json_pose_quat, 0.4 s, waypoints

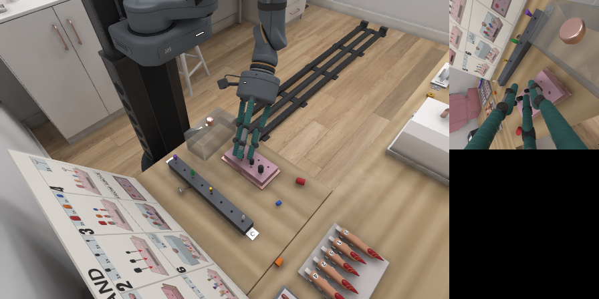R 533 -102 55, 30 -67 -67, -93 -4 -38, 29. Base. Camera 805 -410 577, -46 42 -78, 71 70 -4
{"arm": {"position": [0.533, -0.102, 0.055], "rotation": [0.122, 0.610, -0.682, 0.384], "gripper": 0.029}, "base": [0.000, 0.000, 0.000]}

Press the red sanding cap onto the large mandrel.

{"arm": {"position": [0.530, -0.094, 0.066], "rotation": [0.123, 0.608, -0.684, 0.384]}}
